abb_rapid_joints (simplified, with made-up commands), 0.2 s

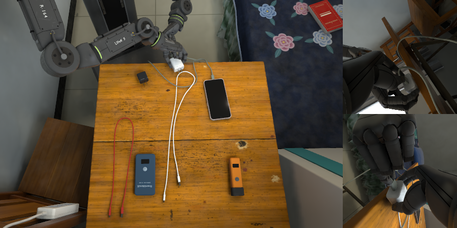R joints 62 12 -113 109 5 -55 33, 358 116 669, 52 -2 -86, 8 100 2, 35, tips 5 13 103, 20 60 105, 5 62 106, -9 36 47, -19 35 42. L joints -39 27 -15 113 142 -27 143, 311 120 670, 98 -13 -14, 12 99 -7, 0, tips 11 -39 102, 13 -50 107, 5 -38 53, -9 -36 47, -18 -35 43. Torso joints 611. Base. Camera 827 -133 1551, -30 15 -94, 44 90 0
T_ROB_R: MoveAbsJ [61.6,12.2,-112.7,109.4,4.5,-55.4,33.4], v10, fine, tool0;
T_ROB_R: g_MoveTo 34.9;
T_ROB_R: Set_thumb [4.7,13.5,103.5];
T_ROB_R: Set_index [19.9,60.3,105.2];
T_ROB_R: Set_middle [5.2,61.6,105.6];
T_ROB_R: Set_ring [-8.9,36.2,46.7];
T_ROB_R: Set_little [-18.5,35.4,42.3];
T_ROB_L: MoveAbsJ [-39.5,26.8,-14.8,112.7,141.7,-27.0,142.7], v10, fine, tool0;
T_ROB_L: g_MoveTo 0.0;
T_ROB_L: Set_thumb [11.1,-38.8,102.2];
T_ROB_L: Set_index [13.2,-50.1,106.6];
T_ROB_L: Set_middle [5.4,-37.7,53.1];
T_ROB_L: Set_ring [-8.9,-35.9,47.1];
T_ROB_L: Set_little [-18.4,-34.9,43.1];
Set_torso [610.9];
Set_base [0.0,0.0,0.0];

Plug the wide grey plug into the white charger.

T_ROB_R: MoveAbsJ [61.6,12.3,-112.8,109.0,4.6,-55.2,33.3], v10, fine, tool0;
T_ROB_R: g_MoveTo 19.9;
T_ROB_R: Set_thumb [14.5,56.5,86.4];
T_ROB_R: Set_index [17.2,39.7,98.2];
T_ROB_R: Set_middle [4.3,39.5,96.6];
T_ROB_R: Set_ring [-9.1,36.5,46.6];
T_ROB_R: Set_little [-18.2,35.4,42.3];
T_ROB_L: MoveAbsJ [-39.6,26.7,-14.6,112.8,141.7,-26.9,142.6], v10, fine, tool0;
T_ROB_L: Set_thumb [18.7,-71.5,78.4];
T_ROB_L: Set_index [23.7,-6.3,75.3];
T_ROB_L: Set_middle [5.4,-37.7,53.0];
T_ROB_L: Set_ring [-8.6,-35.7,47.3];
T_ROB_L: Set_little [-18.1,-34.9,43.3];
